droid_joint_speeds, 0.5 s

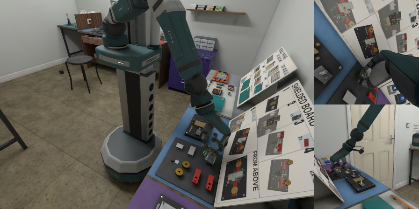R joints -69 57 86 -3 -28, 299 630 47, 31 1 -95, -3 100 0, 18, tips 15 24 124, 15 69 126, 6 45 63. Torso joints 711. Base. Camera 712 617 483, -72 -38 -58, -49 87 4

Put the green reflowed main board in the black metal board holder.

[0.00, 0.00, 0.00, 0.01, 0.00, 0.97, 0.000, 0.000, 0.000, 0.000, 0.000, 0.000, 0.000, 0.000, 0.000, 0.097, 0.000, 0.000, 0.000]
